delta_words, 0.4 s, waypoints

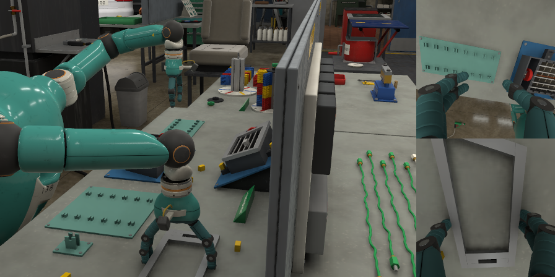R -58 538 834, 1 100 0, -97 1 23, 117, tips 0 -69 145, 12 66 146, -12 66 147. L -116 411 1622, 0 100 0, -10 0 -99, 60, tips 0 39 145, 12 -38 147, -12 -38 147. Base. Camera 554, 0 32 95, 100 0 0

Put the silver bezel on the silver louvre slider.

R up 4 close 19t500551500i500461502m500461502 L open 1t500500500i500500500m500500500
